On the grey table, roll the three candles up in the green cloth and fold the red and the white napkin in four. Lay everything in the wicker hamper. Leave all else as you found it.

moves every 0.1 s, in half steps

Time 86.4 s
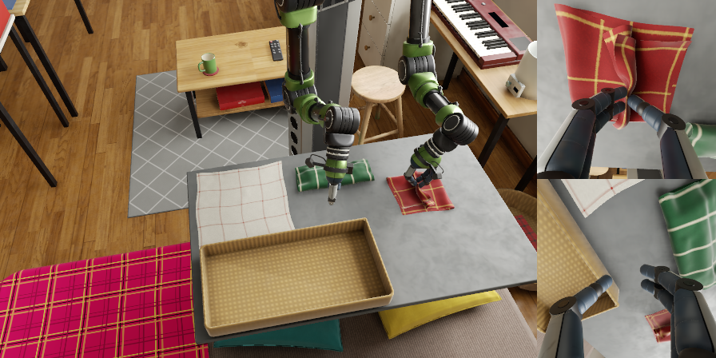C551 R534749437500600500520500598038t500471646i512527647m488527647e514732531 L606771463500600501401500485000t500510646i512493648m488492647e614726554

hold
hold
L486504501
L469506499
L454508497
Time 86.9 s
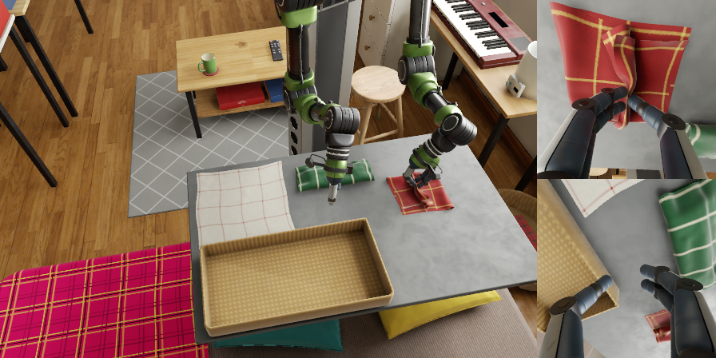C551 R534749437500600500520500598038t500471646i512527647m488527647e514732531 L604772463500600501401500485000t500510646i512493648m488492647e613726554

L452506496i500509496
L467506498t500493496i500505497m500505497
Lt500501499i500497499m500497499
Lt500507499i500492499m500492499
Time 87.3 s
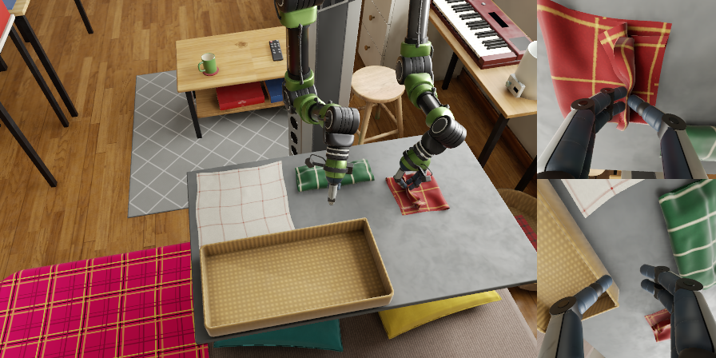C551 R534749437500600500520500598038t500471646i512527647m488527647e514732531 L598773462500600501401500485000t500510646i512493647m488492647e612726553

Lt500508500i500491500m500492500
Li500492500m500493500
Lt500503500i500496500m500497500
Li500499500
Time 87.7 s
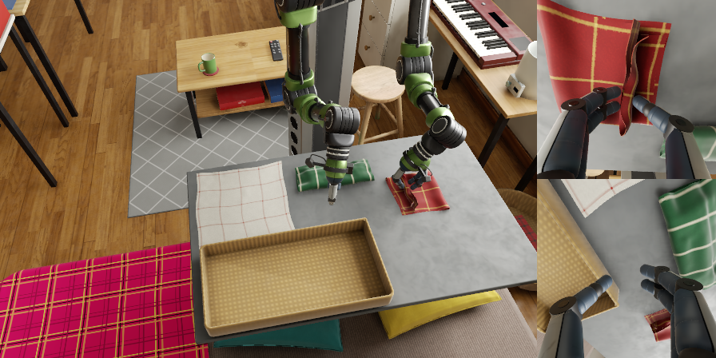C551 R534749437500600500520500598038t500471646i512527647m488527647e514732531 L598773462500600501401500485017t500518645i512484647m488484646e612726553

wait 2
L501502503
hold
L498504504
L486502504
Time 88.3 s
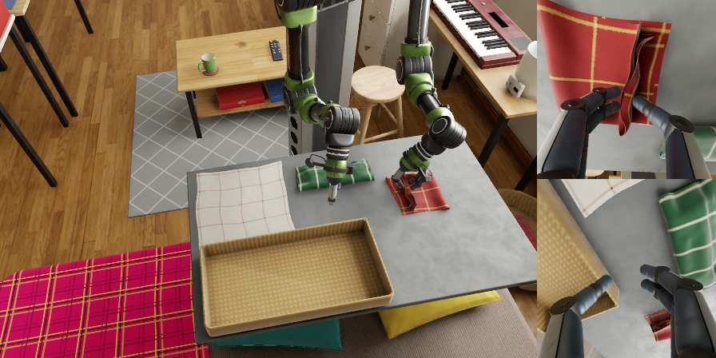C551 R534749437500600500520500598038t500471646i512527647m488527647e514732531 L598773462500600501401500485017t500518645i512484647m488484646e612726553

L473502503
L461502504
L455502503
L455502503
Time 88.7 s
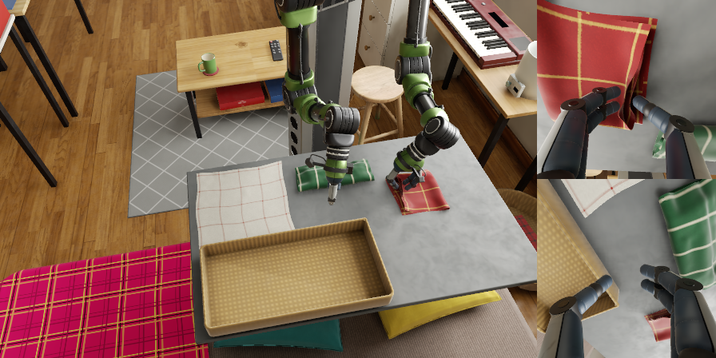C551 R534749437500600500520500598038t500471646i512527647m488527647e514732531 L592773462500600501401500485017t500517645i512484647m488484646e610726554

L459496500t500504500i500495500m500495500
L476468494t500511500i500489500m500489500
L500438488
L541432484t500507500
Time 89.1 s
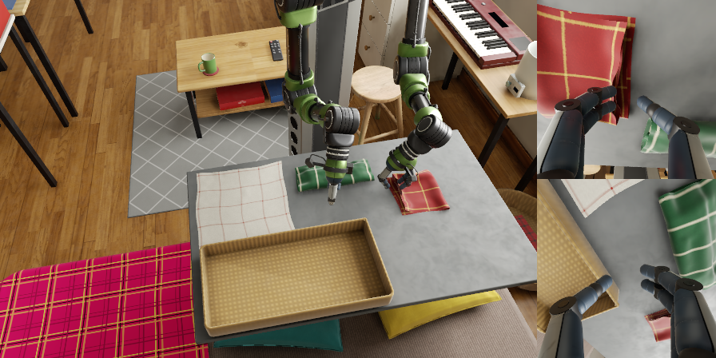C551 R534749437500600500520500598038t500471646i512527647m488527647e514732531 L587769461500600500401500485032t500525645i512476647m488476646e609726552

L578446483
L602466485
L605476487
L577486492
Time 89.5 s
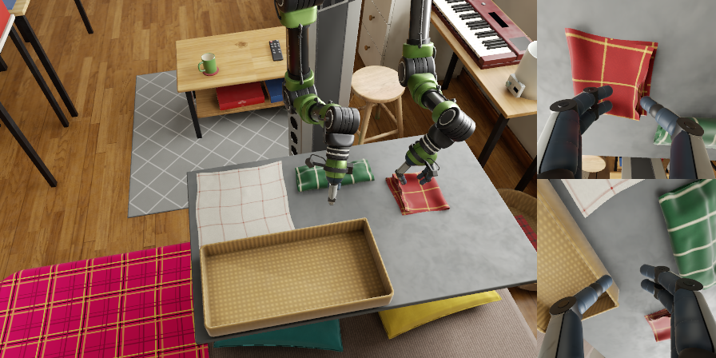C551 R534749437500600500520500598038t500471646i512527647m488527647e514732531 L599762458500600500401500485038t500528645i512473647m488473646e613724548

hold
hold
hold
hold
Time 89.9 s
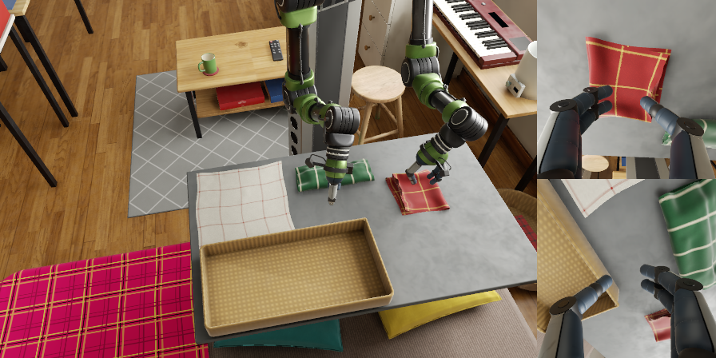C551 R534749437500600500520500598038t500471646i512527647m488527647e514732531 L606760457500600500401500485038t500528645i512473647m488473646e615723547

hold
R543510526500490500500 L531510535502478496500
R584516551500480500500 L558518569504454493500
R616524575500472500500 L581518602507436492500
